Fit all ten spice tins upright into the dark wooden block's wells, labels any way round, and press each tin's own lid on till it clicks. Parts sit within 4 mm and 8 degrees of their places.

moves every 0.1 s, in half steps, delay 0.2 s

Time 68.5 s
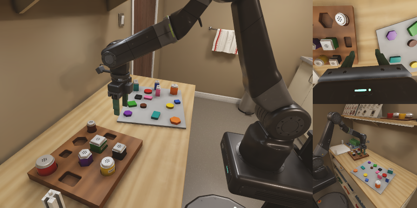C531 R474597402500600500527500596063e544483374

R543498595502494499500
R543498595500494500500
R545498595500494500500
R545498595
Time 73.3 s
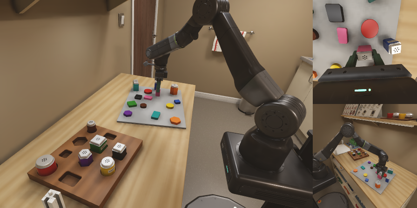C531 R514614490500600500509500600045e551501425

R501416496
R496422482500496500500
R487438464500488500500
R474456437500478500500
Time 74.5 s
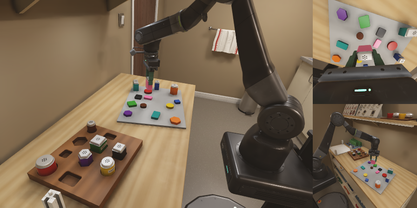C531 R498589456500600501469499595045e554483399

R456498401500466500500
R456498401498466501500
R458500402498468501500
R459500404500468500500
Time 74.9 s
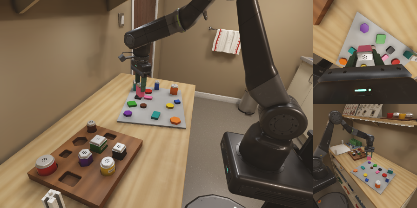C531 R488589434500600500445500583045e551481389

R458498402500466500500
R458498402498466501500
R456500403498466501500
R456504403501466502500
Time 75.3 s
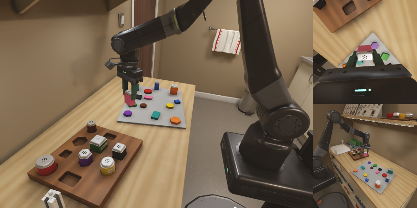C531 R478590413501600500425500567045e548481379

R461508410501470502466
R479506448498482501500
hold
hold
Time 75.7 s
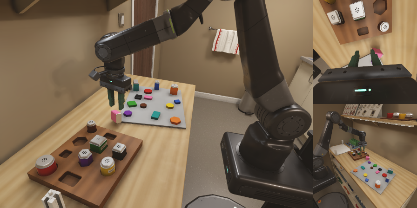C531 R468591392500600501411500546034e544483369

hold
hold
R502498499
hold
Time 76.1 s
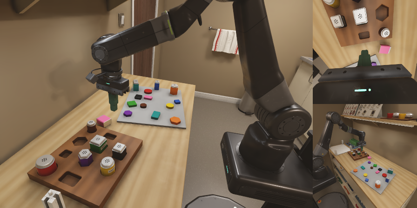C531 R468591390500600500410500543000e543483369

R501500502500502500500
R499500504502508499500
R496502508504516499500
R494504513506524498500
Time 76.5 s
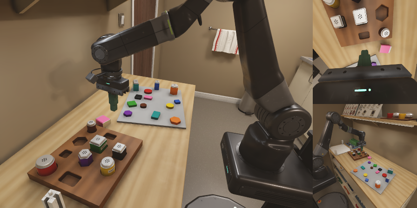C531 R468591390500600500410500544000e543483369

R491506518507530496500
R489508518506534494500
R489508518506536494540
R489508518507536496540
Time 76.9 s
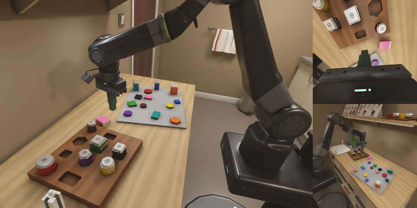C531 R466592393502600503419500559000e540485369

R489506518505536496540
R491506518504536494540
R491508518504536492534
R489508518504536492500
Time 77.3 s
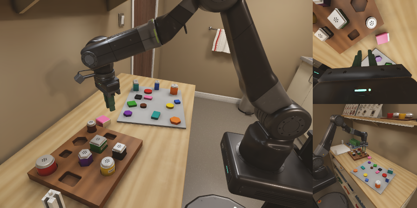C531 R463594397508599506439500579030e535490370

R489508518504534492500
R490508516504534492500
R490506516502536493500
R490506516502536493500
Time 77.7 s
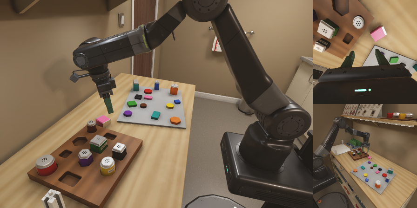C531 R460596401517598506465500594064e528497373

R490508516502536493500
R490508514501536491500
R490506514499536492500
R488506514499534492500
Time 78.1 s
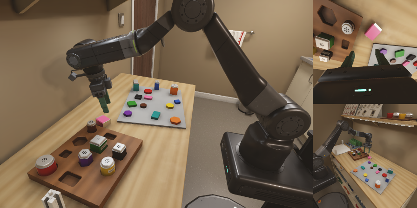C531 R457598404522597502489500599064e524502376

R488506514499534492500
R490508516499536492500
R490508514498536494500
R489506512498534494500
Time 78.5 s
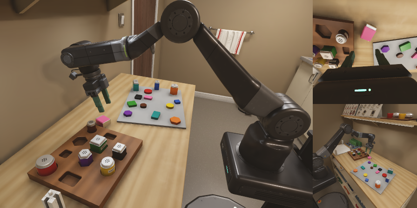C531 R454600407529596495517500599064e519510380

R491504511496530495500
R492506509496524495500
R494506506498520494500
R496510506496518495500
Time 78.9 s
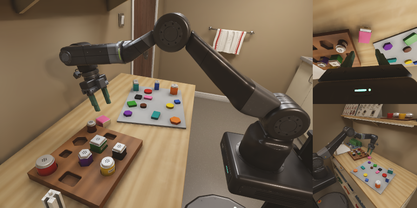C531 R452601410531594486542500591064e515517385

R496518506496518493500
R497534505492518488500
R499544503489514485500
R500540500490508488500
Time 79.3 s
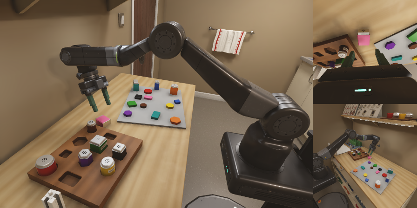C531 R450604412533592479555500584064e512524388

R504526499494502494500
R504510499497500497500
hold
R501498497
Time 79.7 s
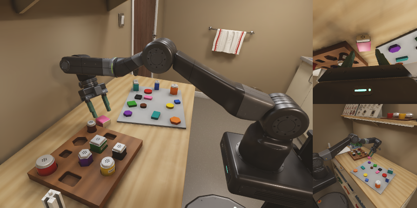C531 R450613412539587470560500580064e508536391

hold
R501502497
R497516499
R497528497500498500500
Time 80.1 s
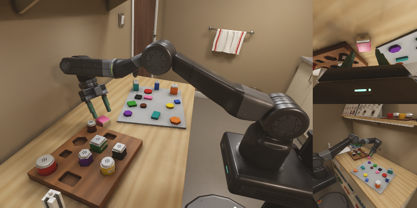C531 R450613412540586469560500580064e508537392

R499532498
R502530499
R502526499
R502520499
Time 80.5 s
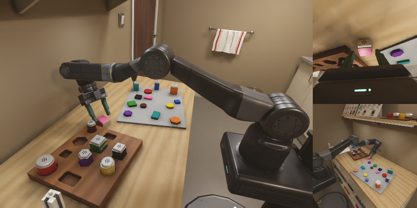C531 R449618412540586470560500580064e507541391

hold
hold
hold
hold
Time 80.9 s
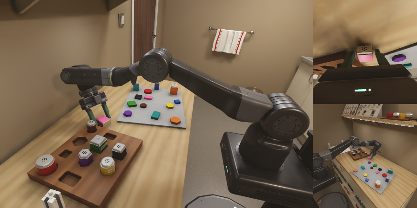C531 R449623412540586470560500580064e506544392

hold
hold
hold
R504498501
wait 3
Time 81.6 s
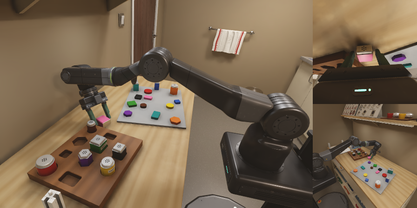C531 R449623412540586470560500580064e506544392

R501500497500500500465
hold
hold
hold
hold
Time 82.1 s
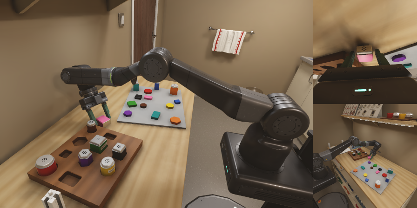C531 R449623412540586470560500580058e506544392

hold
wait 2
R504476501503500501500
R506452500503496503500
R516428497507490510500
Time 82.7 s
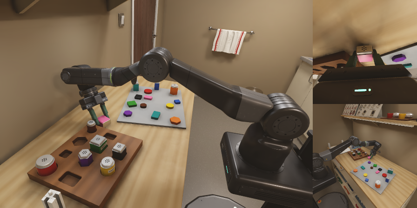C531 R449623412540586470560500580045e506544392

R526416496512482519500
R527422493514478523500
R524446490513478521500
R520468489511478520500
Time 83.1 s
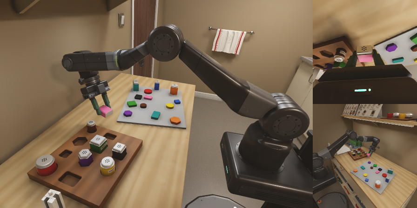C531 R453607412533592480552500586045e512525388

R517480488508480518500
R515490487508482518500
R514494485508480518500
R515496482507478521500
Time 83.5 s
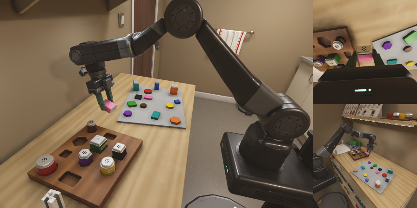C531 R457600409521597491537500593045e522506383

R517496482505476523500
R517496480506474525500
R516496478507474527500
R518496477504474526500
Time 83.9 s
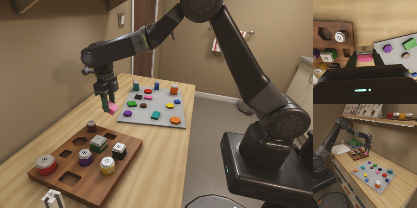C531 R460600406505600499520500598045e530496378

R517496476500474527500
R517496476500474527500
R517494476500474525500
R517494474498474526500
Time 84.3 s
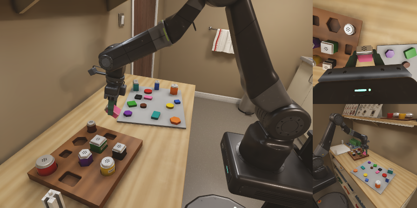C531 R463600401485599500500500600045e540486374

R517494474496474527500
R519494473494474527500
R519494473493474525500
R519494473491474526500
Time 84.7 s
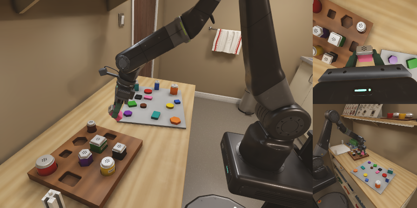C531 R467599395466594493480500598045e548480373

R519494473489472525500
R521492472489472525500
R520492471489474525500
R522492470486472523500
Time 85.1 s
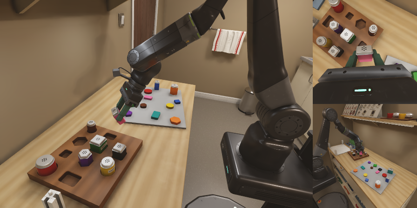C531 R471598389451585479461500592045e554477375

R521492468486472521500
R522492470484472522500
R524492469484472522500
R522494472483476520500
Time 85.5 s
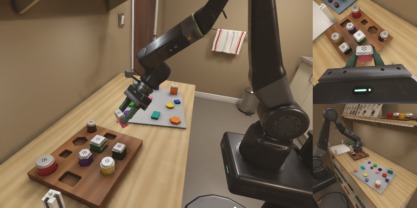C531 R475597382443572461443500582045e556476381

R519496475485478518500
R517498480488482514500
R515506482488484510500
R515524482490486507500
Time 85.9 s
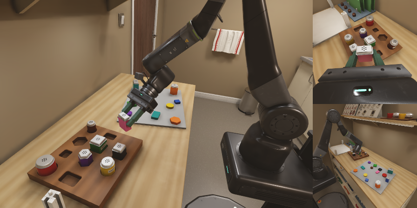C531 R479596377442558443429500571045e554479387

R513540488492488507500
R508540493
R503532497
R504518499500500500500
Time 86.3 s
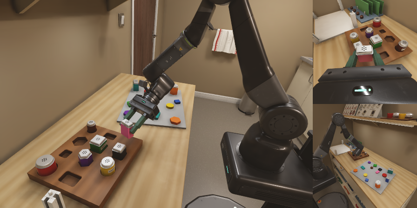C531 R482603374445551434423500564045e546486394

hold
hold
hold
R499512498
R499526498
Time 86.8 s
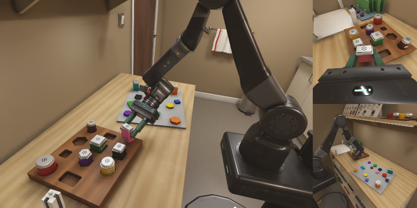C531 R482605374445551434423500564045e544488395

R502526499
R504518499501500502518
R504508499
R502506499
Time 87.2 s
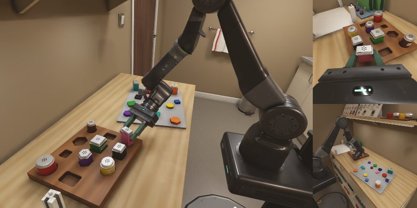C531 R481610373445551433423500564045e541491396

hold
hold
hold
R501498497504500494500
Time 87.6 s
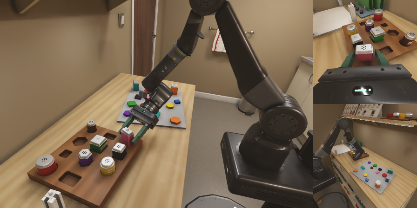C531 R482611374445550434423500564063e540492397

R501500497512500490500
R503500497520498485500
R503500497525498479500
R502498499526500477500
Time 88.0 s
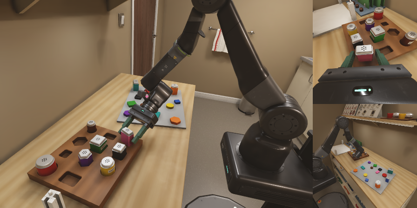C531 R482611373447555436423500564063e541490395

R502498499529500478500
R502498499529500478500
R502498499528500476500
R503498501528498476500
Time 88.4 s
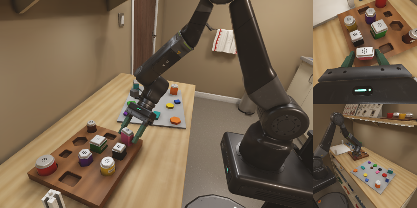C531 R482611373458575448422500563063e545484384

R503498501529498478500
R504496501531500478500
R504494501531500478500
R503494503529500478500
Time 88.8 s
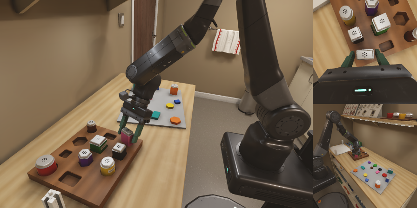C531 R482611374473590465422501562063e547481373

R503496503529500478500
R503496503527500479500
R503494503522500483500
R503494503515500489500
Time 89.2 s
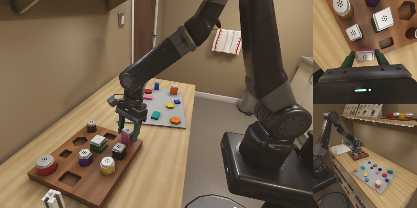C531 R482610374489599486422500562063e546481365

R505498503510500493500
R504500501505500496500
hold
hold
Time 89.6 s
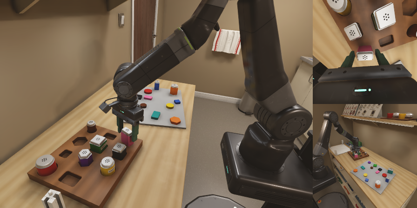C531 R483609374499600499422500562063e544482362

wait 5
R503500501500500500471
hold
hold
hold
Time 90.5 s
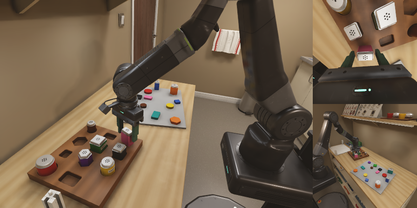C531 R483609374500600500422500562063e544482361

hold
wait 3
R502478499
R502456499
R501436502
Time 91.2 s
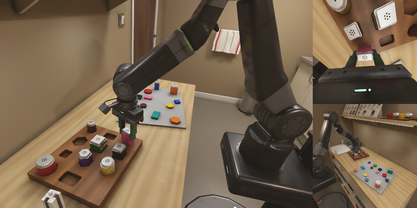C531 R483609375500600500422500562045e544482361

R495426504500496500500
R482440508500488500500
R465462515500482500500
R447484523500474500500
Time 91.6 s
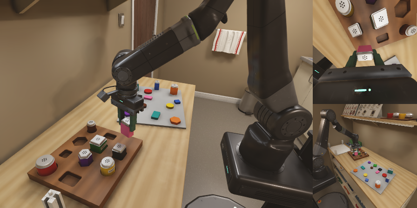C531 R482597375500600500421500561045e551478362

R437496526500468500500
R443506525500472500500
R456514518500478500500
R476520512501486502500
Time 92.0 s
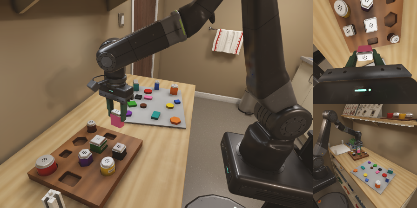C531 R471592379500600500411500545045e546481364

R491522505501494502500
R500512500
R502504499
hold
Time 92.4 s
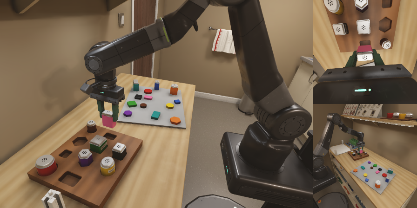C531 R464596382500600500406500534045e539486365

hold
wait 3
R501518502
R501538502
R502548499
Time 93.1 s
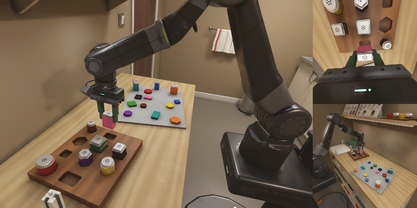C531 R464597382500600500406500534045e539486365

R502548499
R502542499
R503532501
R503526501
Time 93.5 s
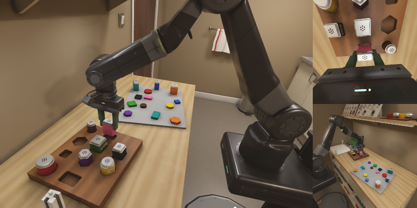C531 R464607382500600500406500534045e534490365

R502520499
R502510499
hold
hold
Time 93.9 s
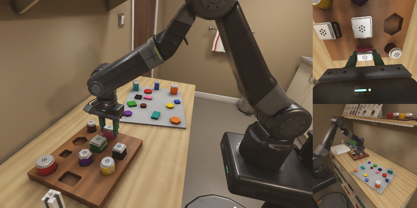C531 R464614382500600500406500534045e531493365

R503500501500500500511
hold
hold
hold
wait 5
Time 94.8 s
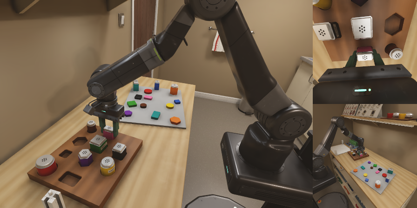C531 R464614382500600500406500534045e531493365

hold
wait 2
R502478499
R502456499
R504440507
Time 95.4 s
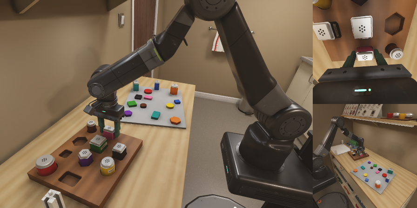C531 R464614382500600500406500534056e531493365

R508436518500504500500
R517446547500512500500
R528462573500520500500
R536476592500524500500
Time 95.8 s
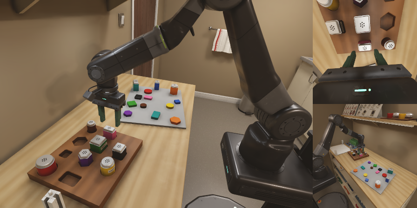C531 R465601385500600500407500537056e537488366

R537486597500526500491
R538494599500526500500
R540498599500526500500
R539498597502526499500
